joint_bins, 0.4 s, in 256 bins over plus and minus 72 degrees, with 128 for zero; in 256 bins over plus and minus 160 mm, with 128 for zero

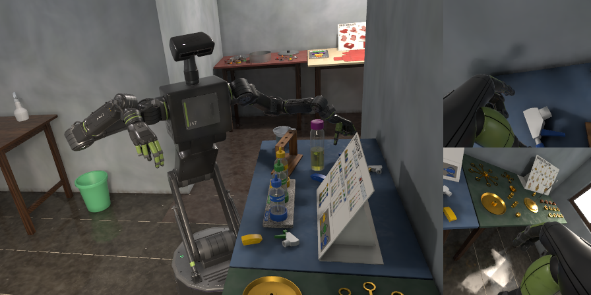R joints 80 72 -50 120 79 -83 33, 449 -290 1117, 11 2 -99, 97 21 11, 72, tips 15 3 125, 24 90 126, 6 91 125, -10 41 66, -22 39 59. L joints 138 136 -124 110 36 -70 67, 264 653 875, 32 -6 -95, -20 -98 -1, 68, tips 15 10 124, 15 -103 125, 6 -44 74, -10 -40 66, -21 -39 60. Torso joints 404. Base. Camera 1596 -424 1642, -87 29 -41, 36 93 -11

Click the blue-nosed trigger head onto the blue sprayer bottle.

128 128 128 128 128 128 128 192 128 128 128 128 128 128 128 128 128 128 128 128 128 128 128 123 125 115 121 124 142 139 182 128 128 128 128 128 128 128 128 128 128 128 128 128 128 128 128 128 128 128
